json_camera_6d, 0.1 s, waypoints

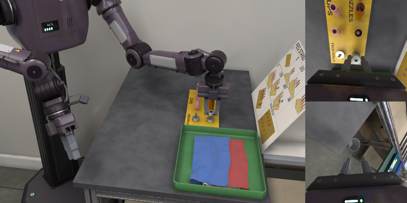R -231 157 1036, 33 94 7, 52 -12 -84, 31. L 224 39 1344, 1 86 51, 98 9 -16, 29. Base. Camera 1604, -1 -86 -51
{"right": {"position": [-0.231, 0.157, 1.036], "rotation": [0.787, -0.316, 0.530, 0.521, -0.121, -0.845], "gripper": 0.031}, "left": {"position": [0.224, 0.039, 1.344], "rotation": [0.179, -0.502, 0.846, 0.984, 0.086, -0.158], "gripper": 0.029}, "base": [0.000, 0.000, 0.000]}

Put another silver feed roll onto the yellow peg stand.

{"right": {"position": [-0.231, 0.157, 1.036], "rotation": [0.787, -0.317, 0.530, 0.518, -0.127, -0.846], "gripper": 0.031}, "left": {"position": [0.223, 0.044, 1.348], "rotation": [0.178, -0.503, 0.845, 0.984, 0.084, -0.158], "gripper": 0.000}, "base": [0.000, 0.000, 0.000]}
